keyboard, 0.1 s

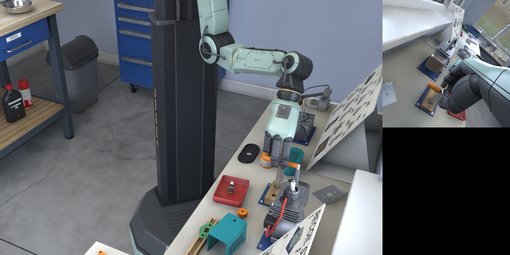R 262 759 1043, 0 100 0, -42 0 -91, 25, tips 19 35 149, 30 80 150, 8 77 150, -13 48 80. Camera 887, 0 53 85, 100 0 0

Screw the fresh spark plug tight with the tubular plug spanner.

> x9 middle 0 -2 0
